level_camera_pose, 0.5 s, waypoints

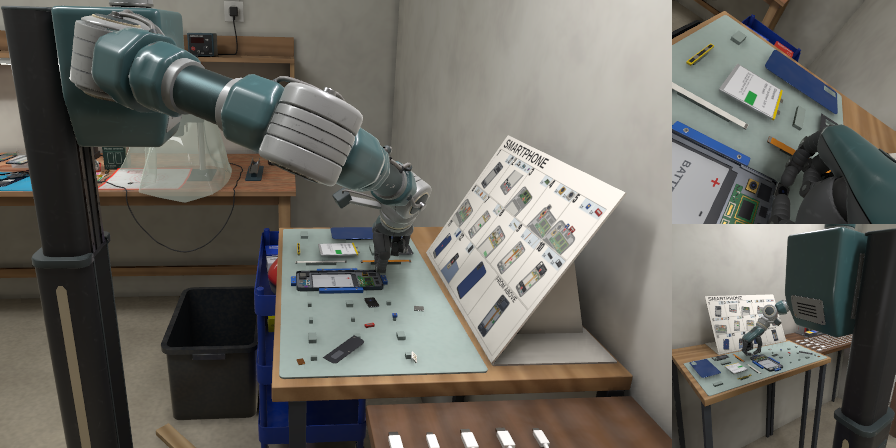R 96 440 975, -5 100 1, 3 -1 100, 2, tips 18 33 106, 19 58 108, 6 43 66, -10 40 59, -21 40 54. Base. Camera 1306, 1 33 94, 100 -2 0
R524610494495600501503499600002t500500500i500500500m500500500r500500500l500500500 B500500500

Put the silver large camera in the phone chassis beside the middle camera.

R521611493495600501491499600000t499503498i500496498m500501499r500503498l500501498
